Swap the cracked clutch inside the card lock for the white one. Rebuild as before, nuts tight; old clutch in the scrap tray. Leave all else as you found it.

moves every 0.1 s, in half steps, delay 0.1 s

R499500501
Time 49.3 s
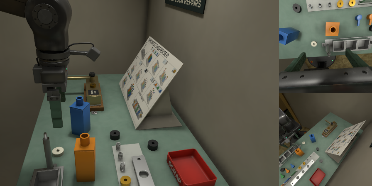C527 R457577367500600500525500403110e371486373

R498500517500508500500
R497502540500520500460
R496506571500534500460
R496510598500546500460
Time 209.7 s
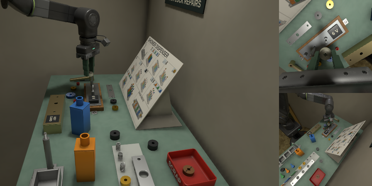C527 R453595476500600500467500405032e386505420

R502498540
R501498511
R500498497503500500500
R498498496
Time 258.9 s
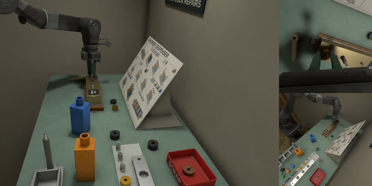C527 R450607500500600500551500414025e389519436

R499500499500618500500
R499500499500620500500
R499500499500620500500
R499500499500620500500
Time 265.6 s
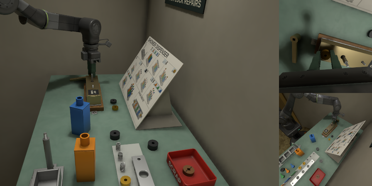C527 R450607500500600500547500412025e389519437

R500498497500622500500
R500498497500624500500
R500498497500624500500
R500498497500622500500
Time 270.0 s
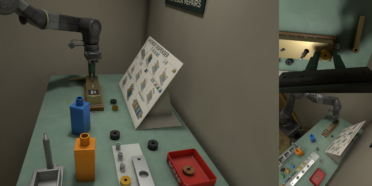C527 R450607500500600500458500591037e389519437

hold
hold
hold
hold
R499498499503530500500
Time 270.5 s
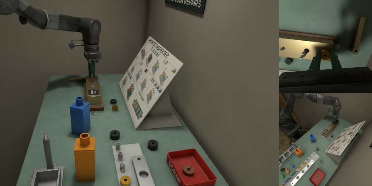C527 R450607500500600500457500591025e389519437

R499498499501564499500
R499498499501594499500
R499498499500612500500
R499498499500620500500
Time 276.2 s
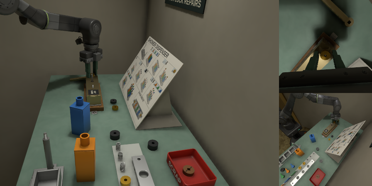C527 R450608500500600500545500589037e389519437

hold
hold
hold
hold
R499498499500528500500
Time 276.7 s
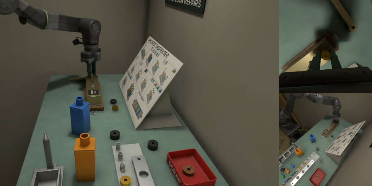C527 R450608500500600500534500594025e389519437

R499498499500560500500
R499498499500588500500
R499498499500604500500
R499498499500612500500
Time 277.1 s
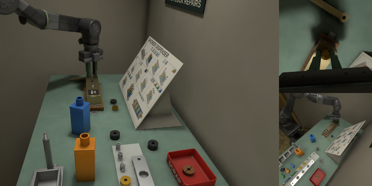C527 R450608500500600500574500568025e389519437

R499498499500614500500
R499498499500614500500
R499498499500614500500
R499498499500614500500
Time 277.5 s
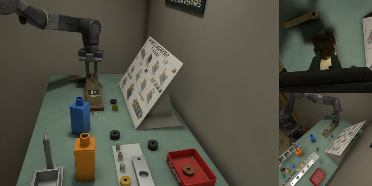C527 R450608500500600500600500491025e389519437

R499498499500614500500
R499498499500614500500
R499498499500614500500
R499498499500614500500
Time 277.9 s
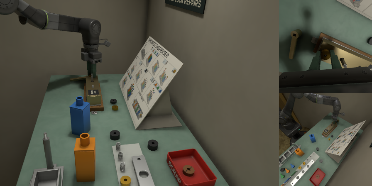C527 R450608500500600500560500420025e389519437

R499498499500616500500
R500498497500616500500
R500498497500614500500
R500498497500614500500
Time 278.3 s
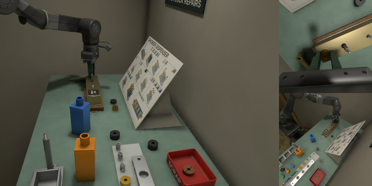C527 R450608500500600500480500402025e389519437

R499498499500614500500
R499498499500614500500
R499498499500614500500
R500498497500614500500
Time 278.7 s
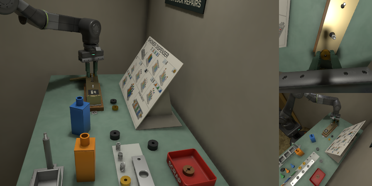C527 R450608500500600500414500449025e389519437

R500498497500612500500
R500498497500596500500
R499498499500576500512
R499498499500544500500
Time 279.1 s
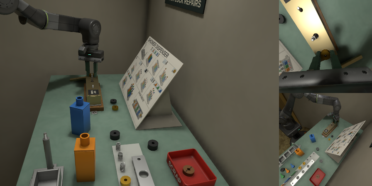C527 R450608500500600500402500521025e389519437

hold
hold
hold
hold
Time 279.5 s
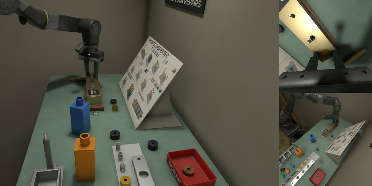C527 R450608500500600500406500533037e389519437

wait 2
R498498496500472500500
R498498496500440500500
R500496497500412500500
R499496499500396500500
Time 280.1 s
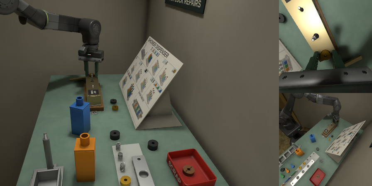C527 R450608500500600500400500505037e389519437

R499498499500388500500
R497498497500386500500
R498498496500386500500
R500498497501386501500
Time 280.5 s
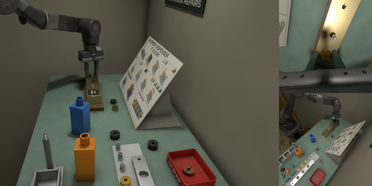C527 R450608500500600500428500430037e389519437

R500498497501386501500
R499498499500386500500
R499498499500386500500
R499498499500386500500
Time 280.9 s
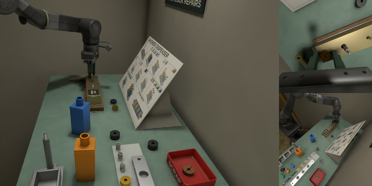C527 R450608500500600500514500401037e389519437

R500498497500386500500
R498498496500386500500
R497498497500386500500
R499498499501386499500
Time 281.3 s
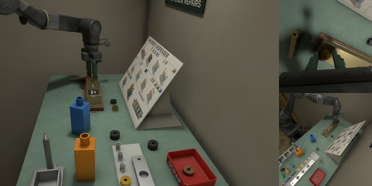C527 R450608500500600500583500444037e389519437

R499498499501386499500
R498498496500386500500
R500498497500386500500
R499498499500386500500
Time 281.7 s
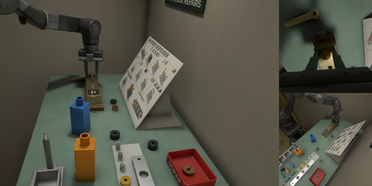C527 R450608500500600500599500514037e389519437

R499498499500386500500
R499498499500390500500
R500498497500404500500
R498498496500424500463
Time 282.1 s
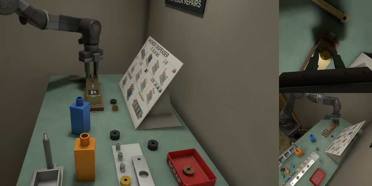C527 R450608500500600500551500586037e389519437

R497496497500456500500
hold
R499498499
hold
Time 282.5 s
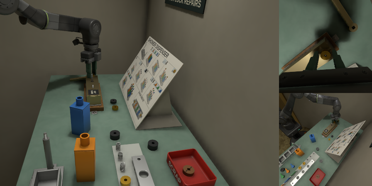C527 R450608500500600500534500594025e389519437

hold
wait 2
R500498497501530499500
R500498497501562499500
R500498497501590499500
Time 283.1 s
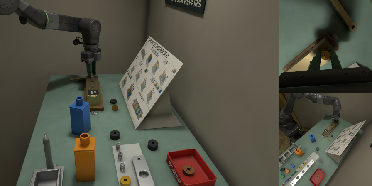C527 R450608500500600500541500591025e389519437

R500498497501606499500
R500498497501614499500
R500498497500616500500
R500498497500618500500
